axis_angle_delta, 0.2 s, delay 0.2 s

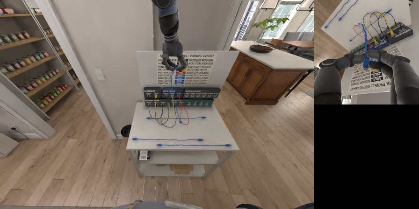R 743 -111 546, 29 -24 -92, 63 78 -1, 6, tips 0 -17 158, 15 9 160, -15 15 160. Base. Head 0 42. Camera 140 -4 811, 74 0 -67, 0 -100 0

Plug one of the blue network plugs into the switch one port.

position: 0.1 0.1 -0.1; rotation: 0.41 0.91 -0.03 0.1; gripper: 0.0; thumb: 0.0 1.6 -1.0; index: 0.0 -1.4 -0.8; middle: 0.0 -1.5 -0.7
base: 0.0 0.0 0.0
head: 0.1 -0.1
